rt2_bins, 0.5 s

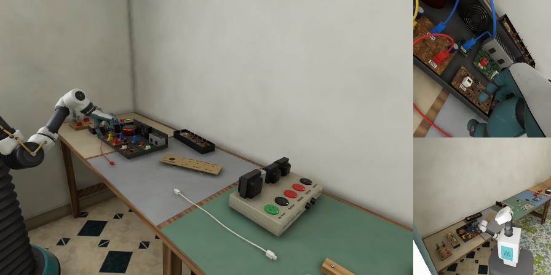R 437 -391 106, -10 -20 -97, 87 -49 2, 18, tips 15 24 124, 15 70 126, 6 43 74, -10 40 66, -21 39 59. Base. Camera -469 -1122 522, 91 22 -35, 26 -97 5

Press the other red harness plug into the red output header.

0 113 114 128 116 136 124 208 128 128 128 128 128 128 128 128 128 128 128 128 128 128 128 128 128 128
